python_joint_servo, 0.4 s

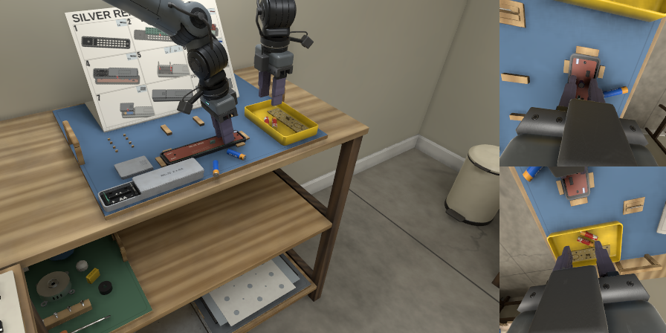R joints 62 43 -110 119 -63 -36 71, 268 -185 114, 1 0 -100, 100 0 1, 45. L joints 58 7 -117 89 -45 -28 74, 273 -51 35, -1 -20 -98, -100 2 1, 26. Torso joints 729. Base. Camera -412 356 530, 65 -47 -60, -56 -83 4
right.servo_j([1.090, 0.747, -1.922, 2.070, -1.103, -0.631, 1.234])
right.gripper.move(0.045)
left.servo_j([1.020, 0.115, -2.049, 1.545, -0.789, -0.481, 1.287])
left.gripper.move(0.026)
torso.move(0.729)
base.move(0.000, 0.000, 0.000)

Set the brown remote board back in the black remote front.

left.servo_j([1.036, 0.125, -2.032, 1.578, -0.819, -0.487, 1.309])
left.gripper.move(0.035)
